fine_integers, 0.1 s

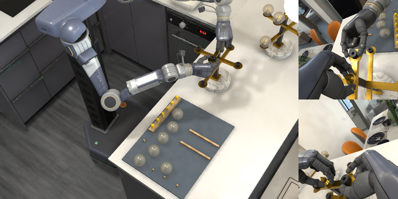R 623 98 255, 8 97 -25, 100 -8 0, 17, tips 15 24 124, 15 69 126, 6 43 74, -10 41 66, -22 40 59. L 623 174 261, -1 0 -100, -47 88 0, 16, tips 13 -30 123, 24 -62 125, 6 -60 125, -10 -40 64, -21 -39 58. Base. Camera 1045 -1074 1614, -34 49 -80, 87 49 -8
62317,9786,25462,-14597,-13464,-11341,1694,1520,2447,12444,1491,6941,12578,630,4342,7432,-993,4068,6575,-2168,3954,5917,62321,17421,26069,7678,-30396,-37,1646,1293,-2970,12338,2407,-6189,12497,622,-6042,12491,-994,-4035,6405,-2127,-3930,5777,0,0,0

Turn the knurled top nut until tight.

62308,9769,25459,-14603,-13462,-11338,1670,1530,2430,12444,1471,6896,12574,624,4357,7458,-997,4085,6574,-2146,3955,5919,62233,17419,26099,10809,-29416,-23,13,1893,-5870,11138,2107,-4689,11897,522,-4542,11691,-994,-4035,6105,-2027,-4030,5477,1,8,-1
